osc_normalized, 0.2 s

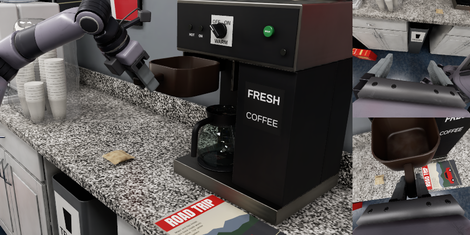R 336 -555 1255, 45 -45 -77, -71 -71 0, 26. L 311 314 1213, 53 -52 -67, -75 -66 -9, 94. Camera -523 -677 1471, 94 6 -33, 6 -100 1

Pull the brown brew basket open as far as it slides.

[0.007, -0.005, 0.000, 0.000, 0.000, 0.000, -0.20, 0.000, 0.000, 0.000, 0.000, 0.000, 0.000, -1.00]
